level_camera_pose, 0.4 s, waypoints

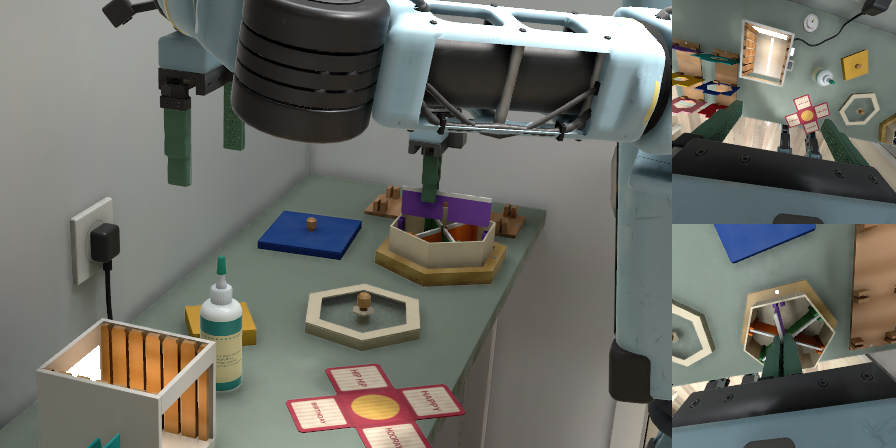R 162 556 1549, 0 100 -1, 33 0 94, 3. L -108 337 1023, 0 100 0, 33 0 94, 110. Base. Camera 661, 2 37 93, 100 -4 0
R541639637500600499533500594003 L473584506500600500533500594110 B500500500

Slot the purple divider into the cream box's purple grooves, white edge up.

R540640638500600499533500594000
